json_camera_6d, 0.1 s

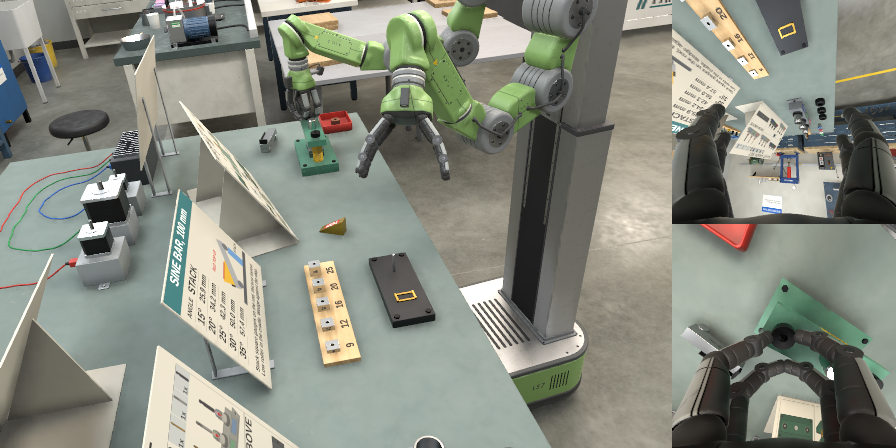R -97 -330 1683, 9 84 53, 67 35 -65, 20, tips 18 -18 145, 18 18 145, -18 4 140, -18 -5 140. L 120 -96 976, -7 99 -11, 97 5 -22, 126, tips 18 74 147, 18 -74 147, -18 -74 147, -18 74 147. Base. Camera 737, -8 -84 -54
{"right": {"position": [-0.097, -0.330, 1.683], "rotation": [0.736, -0.414, 0.536, 0.672, 0.347, -0.654], "gripper": 0.020, "thumb": [0.018, -0.018, 0.145], "index": [0.018, 0.018, 0.145], "middle": [-0.018, 0.004, 0.140], "ring": [-0.018, -0.005, 0.140]}, "left": {"position": [0.120, -0.096, 0.976], "rotation": [0.217, 0.124, 0.968, 0.973, 0.048, -0.224], "gripper": 0.126, "thumb": [0.018, 0.074, 0.147], "index": [0.018, -0.074, 0.147], "middle": [-0.018, -0.074, 0.147], "ring": [-0.018, 0.074, 0.147]}, "base": [0.000, 0.000, 0.000]}

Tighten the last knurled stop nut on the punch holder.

{"right": {"position": [-0.099, -0.336, 1.690], "rotation": [0.960, -0.215, 0.178, 0.265, 0.504, -0.822], "gripper": 0.005, "thumb": [0.018, 0.022, 0.120], "index": [0.018, -0.034, 0.105], "middle": [-0.018, -0.032, 0.110], "ring": [-0.018, 0.032, 0.111]}, "left": {"position": [0.120, -0.097, 0.976], "rotation": [0.217, 0.125, 0.968, 0.973, 0.048, -0.225], "gripper": 0.126, "thumb": [0.018, 0.074, 0.147], "index": [0.018, -0.074, 0.147], "middle": [-0.018, -0.074, 0.147], "ring": [-0.018, 0.074, 0.147]}, "base": [0.000, 0.000, 0.000]}
